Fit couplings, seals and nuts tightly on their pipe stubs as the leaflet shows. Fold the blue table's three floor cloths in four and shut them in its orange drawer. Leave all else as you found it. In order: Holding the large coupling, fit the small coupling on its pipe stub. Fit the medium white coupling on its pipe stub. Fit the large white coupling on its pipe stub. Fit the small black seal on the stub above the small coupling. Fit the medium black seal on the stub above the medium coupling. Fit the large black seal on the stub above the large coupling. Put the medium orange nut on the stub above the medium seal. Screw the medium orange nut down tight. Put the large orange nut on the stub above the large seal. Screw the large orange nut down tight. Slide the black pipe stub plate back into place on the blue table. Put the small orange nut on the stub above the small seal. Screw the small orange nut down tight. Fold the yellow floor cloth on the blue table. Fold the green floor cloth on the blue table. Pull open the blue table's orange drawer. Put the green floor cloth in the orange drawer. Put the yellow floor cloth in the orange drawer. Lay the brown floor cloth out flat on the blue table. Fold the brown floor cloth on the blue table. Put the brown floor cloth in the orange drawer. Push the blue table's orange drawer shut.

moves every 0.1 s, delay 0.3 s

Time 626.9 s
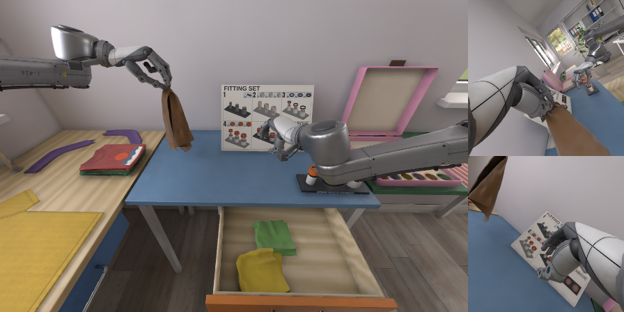C538 R528579371483587547471450582040t514523634i526579636m507579635r489543571e627528301 L446538389557582510420558486000t518455633i526440635m507441634r489453560e378510300 E500538

Lt500492497
Lt500492497
Lt500492497
Lt500492497
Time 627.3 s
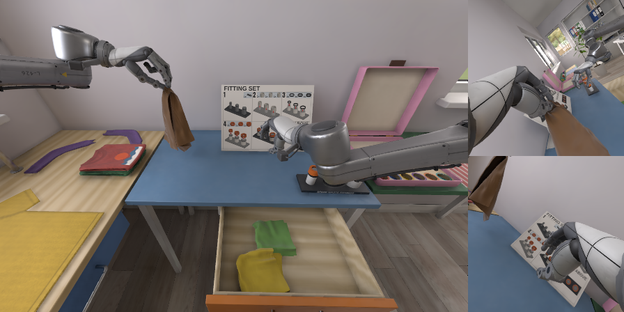C538 R528579371483587547471450582040t514523634i526579636m507579635r489543571e627528301 L446538389557582510420558486000t518455633i526440635m507441634r489453560e378510300 E500538

Lt500492497
Lt500492497
Lt500492497
Lt500492497
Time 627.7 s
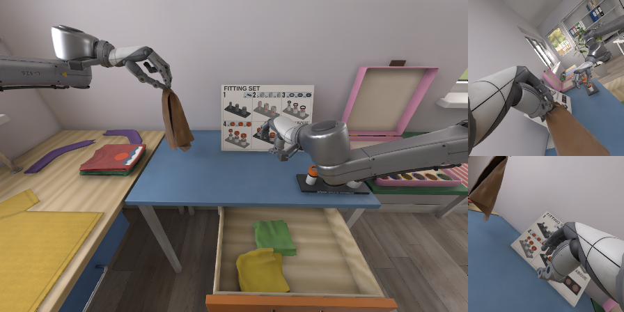C538 R528579371483587547471450582040t514523634i526579636m507579635r489543571e627528301 L446538389557582510420558486000t518455633i526440635m507441634r489453560e378510300 E500538

Lt500492497
Lt500492497
R499499500499500501500t500502500i500497500m500498500 Lt500492497
R490496506495498504500t500501500i500498500m500499500 Lt500492497
R479493512491495508500t500506499i500496499m500497499r500500498 Lt500492497
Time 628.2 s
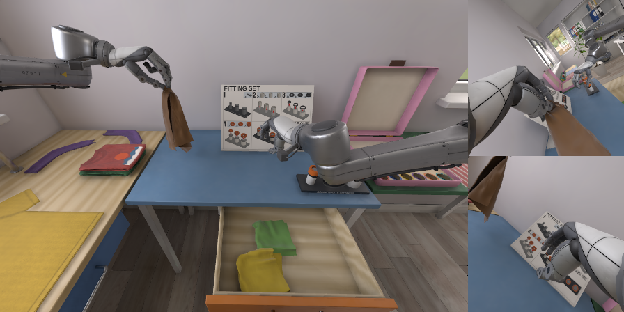C538 R528579371483587547471450582040t514523634i526579636m507579635r489543571e627528301 L446538389557582510420558486000t518455633i526440635m507441634r489453560e378510300 E500538

R473491514488494510500t500501500i500498500m500499500r501500500e486492512 Lt500492497
R473492514487494511500i500499500r500500501e485491512 Lt500492497
R473491514487494511500t500504500i500497500m500498500r500500499e483492513 Lt500492497
R474492515488494511500t500499500i500499500m499500500r499500500e482494514 Lt500492497
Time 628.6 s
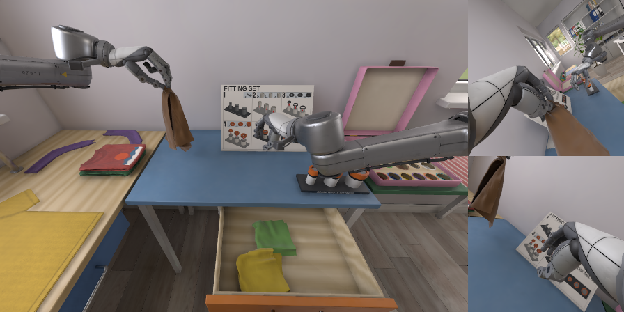C538 R522578374475589538471456585033t515526634i526575635m507576635r489543570e625527303 L446538389557582510419558486000t518455633i526440635m507441634r489453560e378510300 E500538

R473492515488494511500t500504500i500498500m500498500r500500499 Lt500492497
R473492515487494511500t500499500i500501500m500499500r500500501 Lt500492497
R473492515487494511500 Lt500492497
R474492515488494511500 Lt500492497
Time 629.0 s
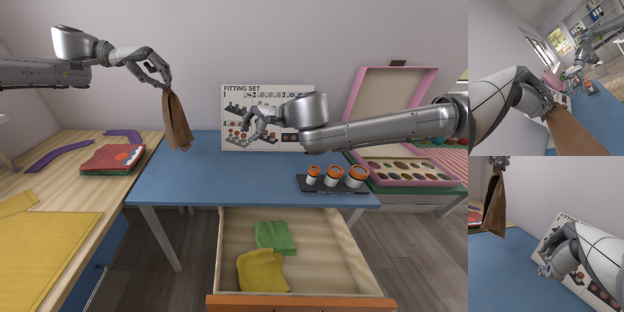C538 R510575380459589518469467589031t515527634i526573635m507576635r489543571e618523308 L446538389557582510420558486000t518455633i526440635m507441634r489453560e378510300 E500538

R473493514488494511500 Lt500492497
R472494514487494511500 Lt500492497
R472494515488495511500e437455510 Lt500492497
R473492516489496511500e427457508 Lt500492497
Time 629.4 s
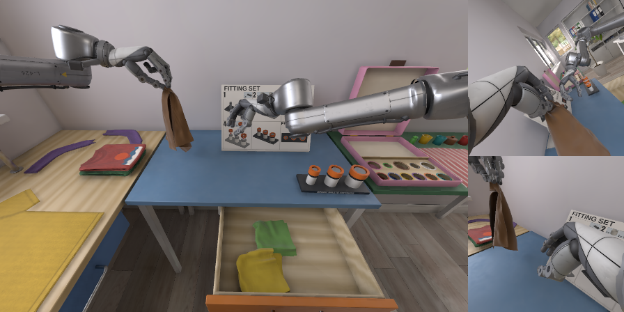C538 R498572386445583497465480591031t515527634i526574635m507574635r489543571e609518313 L446538389557582510420558486000t518455633i526440635m507441634r489453560e378510299 E500538

R475494513489496510500e435478510 Lt500492497
R476497508488495510500e454503514 Lt500492497
R478504502489496509500e476519515 Lt500492497
R480508498491498508500e490525515 Lt500492497
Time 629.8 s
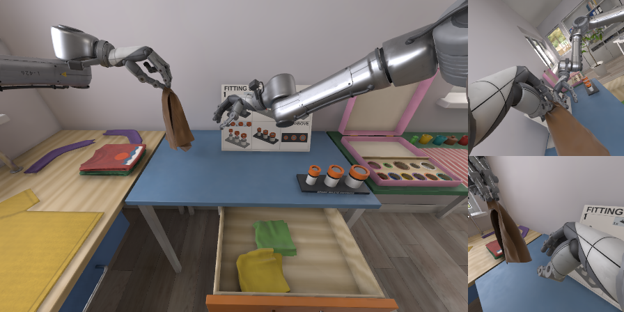C538 R486570392433571478460490591031t515527634i526574635m507574635r489543571e585501317 L446538389557582510420558486000t518455633i526440635m507441634r489453560e379510299 E500538

R481509494492500507500e497526513 Lt500492497
R481511491492500506500e497525512 Lt500492497
R481513490492500507500e493523511 Lt500492497
R482512491493500507500e492521510 L501499499t500492497
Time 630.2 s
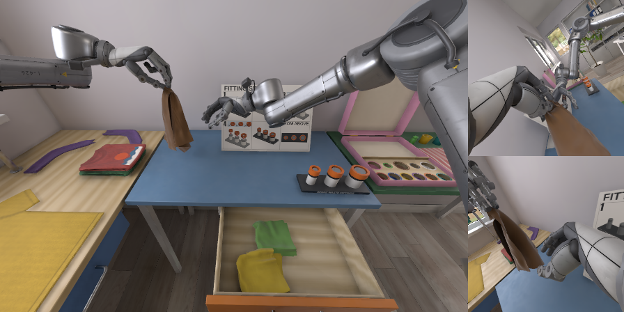C538 R476571392427558465456499590031t515527634i526574635m507574635r489543571e572505322 L446538389557582510420558486000t518455633i526440635m507441634r489453560e379510299 E500538

R489508494495500504500e493515507 Lt500492497
Lt500492497
R501499498 Lt500492497
Lt500492497
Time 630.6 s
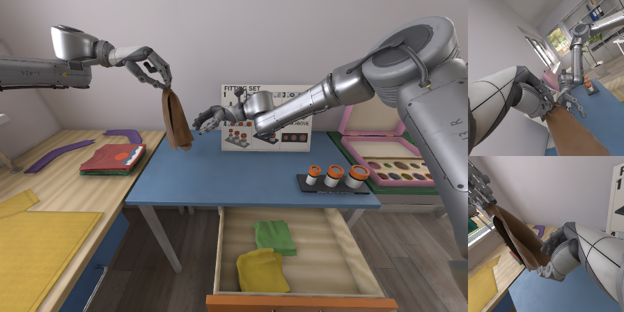C538 R468576389422548459455505589031t515527634i526574635m507574635r489543571e571513326 L446538389557582510420558486000t518455633i526440635m507441634r489453560e379510299 E500538

Lt500492497
Lt500492497
R501499498 Lt500492497
R502499498 Lt500492497
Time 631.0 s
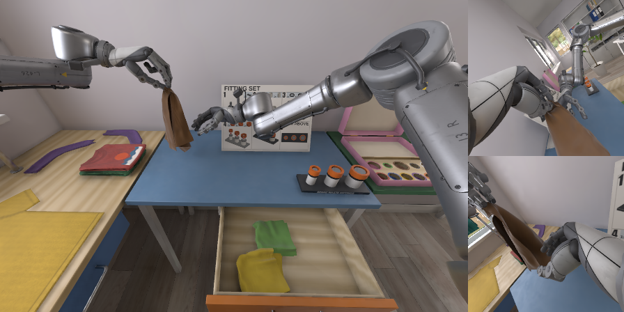C538 R468576388422547458455505589031t515527634i526574635m507574635r489543571e571514327 L446538389557582510420558486000t518455633i526440635m507441634r489453560e379510299 E500538

Lt500492497
Lt500492497
Lt500492497
Lt500492497
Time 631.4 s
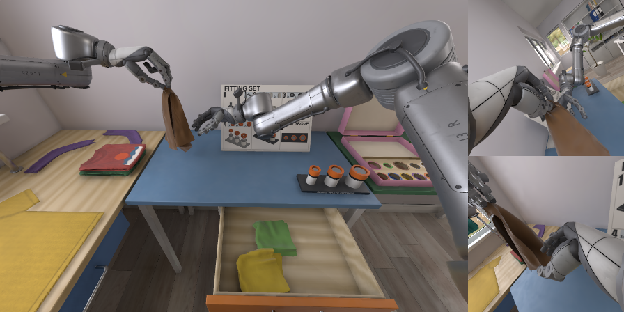C538 R468576388422547458455505589031t515527634i526574635m507574635r489543571e571514327 L446538389557582510420558486000t518455633i526440635m507441634r489453560e379510299 E500538

Lt500492497
Lt500492497
R499500497 Lt500492497
R495502495 Lt500492497
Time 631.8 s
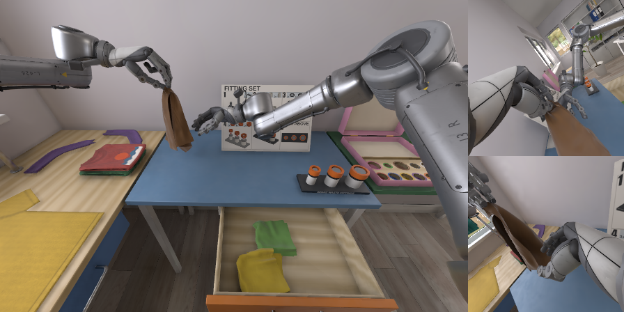C538 R468576388422547458455506589031t515527634i526574635m507574635r489543571e571514327 L446538389557582510420558486000t518455633i526440635m507441634r489453560e379510299 E500538

R492504494 Lt500492497
R491505494 Lt500492497
R491505494 Lt500492497
R491505494 Lt500492497
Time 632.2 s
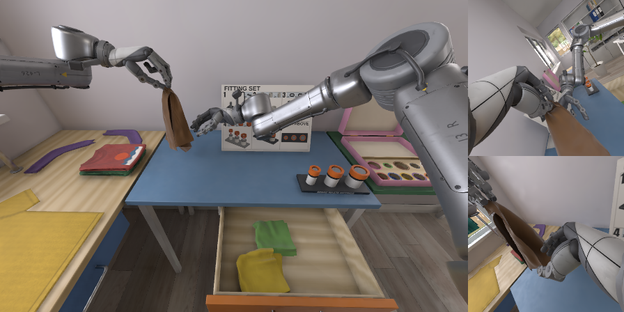C538 R466577387422547458455505589031t515527634i526574635m507574635r489543571e571515327 L446538389557582510420558486000t518455633i526440635m507441634r489453560e379510299 E500538

R491505494 Lt500492497
R491505493 Lt500492497
R494504494 Lt500492497
R497501496 Lt500492497
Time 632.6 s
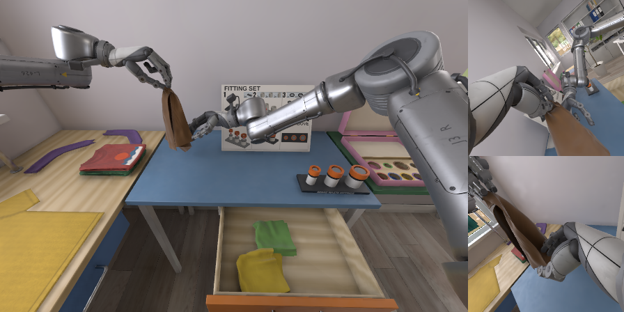C538 R462579385422547458455506589031t515527634i526574635m507574635r489543571e570517328 L446538389557582510420558486000t518455633i526440635m507441634r489453560e379510299 E500538

Lt500492497
Lt500492497
Lt500492497
Lt500492497
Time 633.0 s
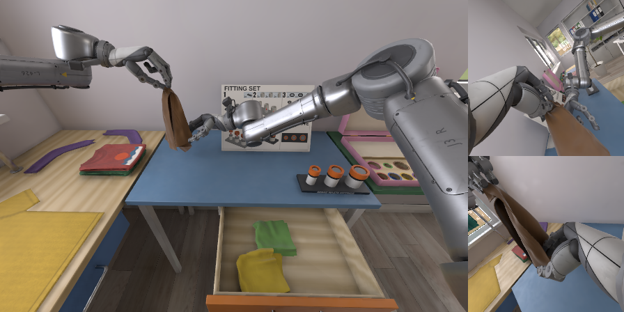C538 R459581384422547458455506589030t515528634i526574635m507574635r489543571e570520329 L446538389557582510420558486000t518455633i526440635m507441634r489453560e379510299 E500538

Rt500505499i500498499m500498499r500500499 Lt500492497
Rt500501500i500499500m500499500r500500501 Lt500492497
Rt500501500r500500501 Lt500492497
Rt500503500i500498500m500499500r500500498 Lt500492497
Rt500499500i500499500m500500501r500500499 Lt500492497
Rt500499500 Lt500492497
Rt500503500i500498500m500498500r500500499 Lt500492497
Rt500500501i500499500r500500501 Lt500492497
Rt499500500 Lt500492497
Rt500504499i500497500m500496499r500500499 Lt500492497
Rt500501500i500499500m500499500r500500501 Lt500492497
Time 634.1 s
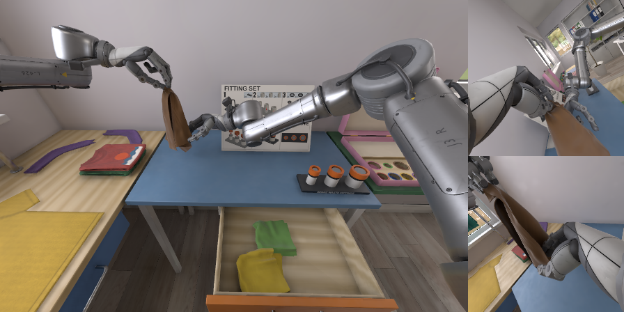C538 R459581384422547458455505589025t515531634i526571635m507572635r489543570e570520329 L446538389557582510420558486000t518455633i526440635m507441634r489453560e379510299 E500538

Rt500502500i500498500m500498500r500500501 Lt500492497
Rt500502500r500501500 Lt500492497
R501499499t500500501r500501500 Lt500492497
Rt500502500r500500499 Lt500492497
Rt500505499i499498500m500498500r500500498 Lt500492497
Rt500501499i500501500m500501500r500499500 Lt500492497
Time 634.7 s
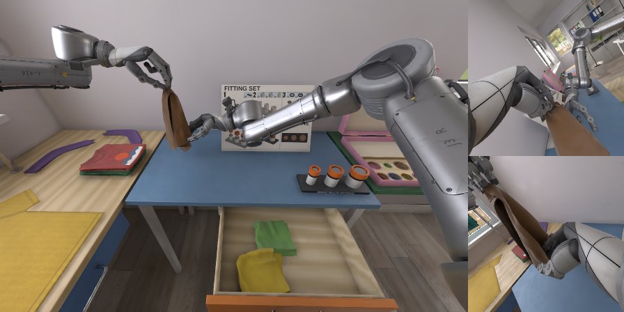C538 R459581384422547458455506589019t516533634i526569635m507568635r489544571e570520329 L446538389557582510420558486000t518455633i526440635m507441634r489453560e379510299 E500538

Rt500504499i500499499m500499499 Lt500492497
Rt500499500i500499500m500499500 Lt500492497
Rt499498501i500501501m500501501r500500501 Lt500492497
Rt500501500i500499500m500499500r500500499 Lt500492497
Rt500504499i500498499m500498499r500500497 Lt500492497
Rt500505499 Lt500492497
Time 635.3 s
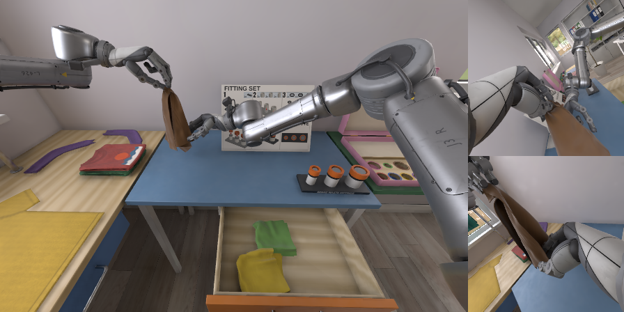C538 R459581384422547458455505589015t516536633i525567635m507567635r489543571e570520329 L446538389557582510420558486000t518455633i526440635m507441634r489453560e379510299 E500538

Rr500500497 Lt500492497
Rt500501500r500500497 Lt500492497
Rt499496501i500502501m500501501r500500504 Lt500492497
Rt499497501i500499501m500499501 Lt500492497
Rt500501500i500501500m500500501r500501503 Lt500492497
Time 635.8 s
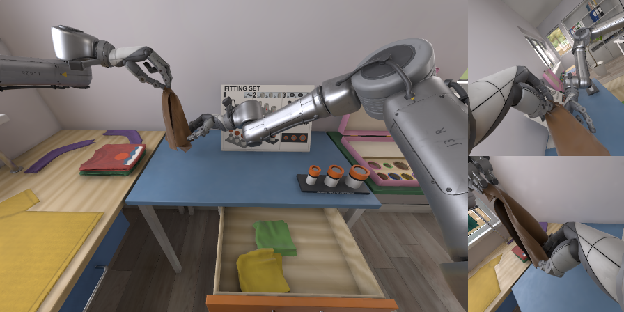C538 R459581384422547458455506589010t517539633i525566634m507566634r489543568e570520329 L446538389557582510420558486000t518455633i526440635m507441634r489453560e379510299 E500538

Rt500500501i500499500r500500501 Lt500492497
Rt499500500 Lt500492497
Rt500504499i500497500m500497499r500500498 Lt500492497
Rt500499500i500498500m500499500r500501500 Lt500492497
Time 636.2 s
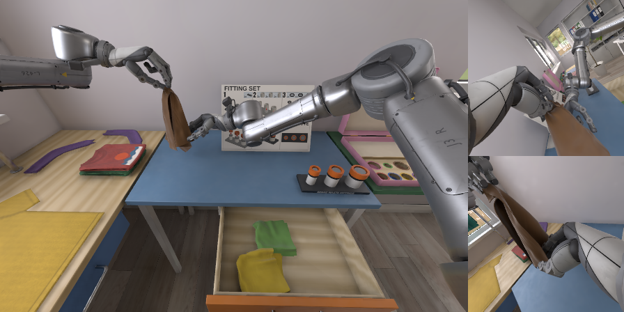C538 R459581384422547458455505589012t516538634i525566635m507566635r489544571e570520329 L446538389557582510420558486000t518455633i526440635m507441634r489453560e379510299 E500538

Rr500500501 Lt500492497
Lt500492497
Lt500492497
Lt500492497
Lt500492497
Rt501504500i500496500m500496500 Lt500492497
Rm500495500 Lt500492497
Rt501504500i500495500m500495500 Lt500492497
Rt501504500i500495500m500495500 Lt500492497
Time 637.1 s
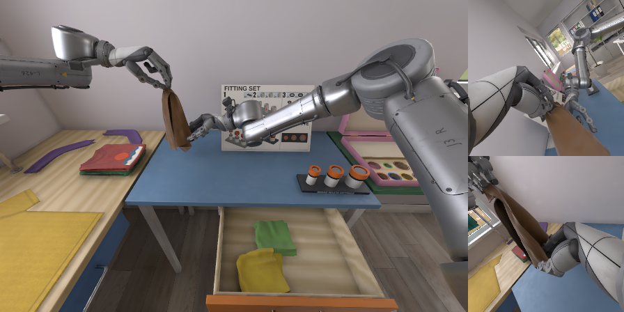C538 R459581384422547458455505589012t516537634i525564635m507565635r489543572e570520329 L446538389557582510420558486000t518455633i526440635m507441634r489453560e379510299 E500538

Rt501504500i500495500m500495500 Lt500492497
Rt501504500i500495500m500495500 Lt500492497
Rt501505500i500494499m500494500 Lt500492497
Rt501507499i500494498m500494499 Lt500492497
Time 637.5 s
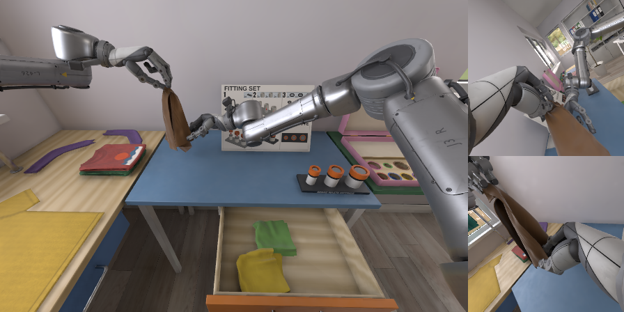C538 R459581384422547458455505589001t517541634i526559636m507559635r489543572e570520329 L446538389557582510420558486000t518455633i526440635m507441634r489453560e379510299 E500538

Rt501508498i499495499m499496498r500500499 Lt500492497
Rt502514496i497493498m499493496r500500497 Lt500492497
Rt502517494i497492497m499492495 Lt500492497
Rt502517494m499492496r500500497 Lt500492497
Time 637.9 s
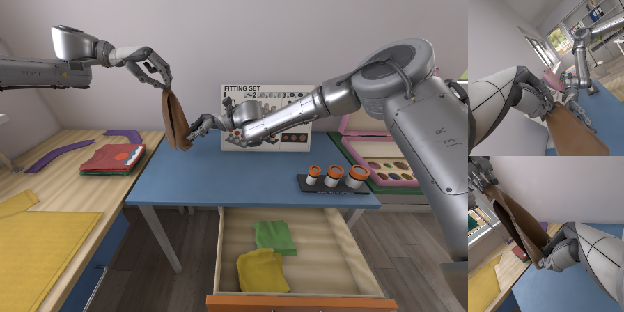C538 R459581384422547458455505589000t517540636i527555636m508555637r489543572e570520329 L446538389557582510420558486000t518455633i526440635m507441634r489453560e379510299 E500538

Rt502517494r500500497 Lt500492497
Rt502516495i497492497r500500497 Lt500492497
Rt502516495r500500497 Lt500492497
Rt502516495r500501497 Lt500492497
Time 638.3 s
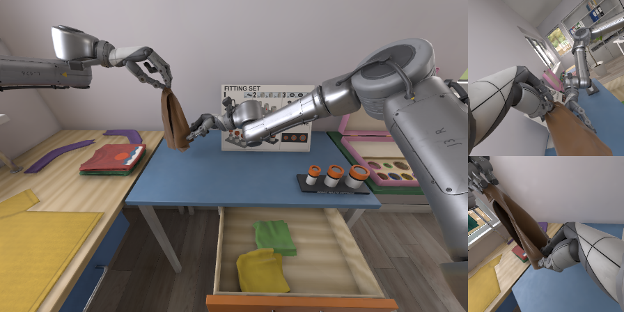C538 R459581384422547458455506589000t517541635i527555636m507555636r489543568e570520329 L446538389557582510420558486000t518455633i526440635m507441634r489453560e379510299 E500538

Rt502516495r500501497 Lt500492497
Rt502516495r500501497 Lt500492497
Rt502516495 Lt500492497
Rt502516495r500501498 Lt500492497
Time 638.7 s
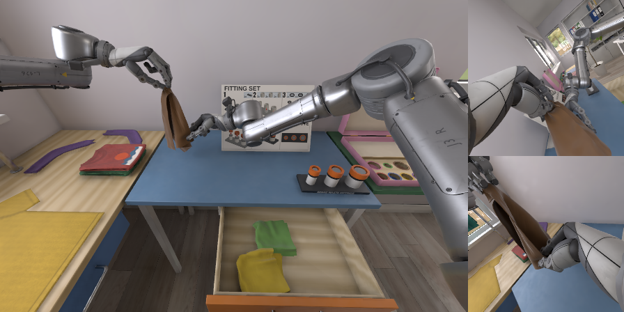C538 R459581384422547458455506589000t517541636i526555636m507555636r489544564e570520329 L446538389557582510420558486000t518455633i526440635m507441634r489453560e379510299 E500538

Rt502516495 Lt500492497
Rt502516495r500502499 Lt500492497
Rt502516495 Lt500492497
Rt502516495 Lt500492497
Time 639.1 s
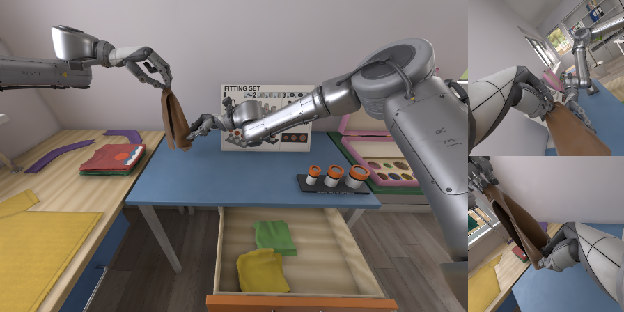C538 R459581384422547458455506589000t517541636i526555636m507555636r489545561e570520329 L446538389557582510420558486000t518455633i526440635m507441634r489453560e379510299 E500538

Rt502516495 Lt500492497
Rt502516495 Lt500492497
Rt502516495 Lt500492497
Rt502516495 Lt500492497
